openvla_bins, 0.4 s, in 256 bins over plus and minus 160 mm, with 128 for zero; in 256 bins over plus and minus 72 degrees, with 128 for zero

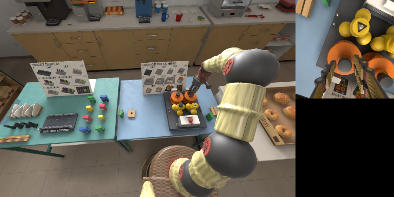R 368 -49 925, 0 53 85, -87 42 -27, 45. Base. Camera 926, 0 -53 -85

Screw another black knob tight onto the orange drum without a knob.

128 128 129 128 82 55 87 128 128 128
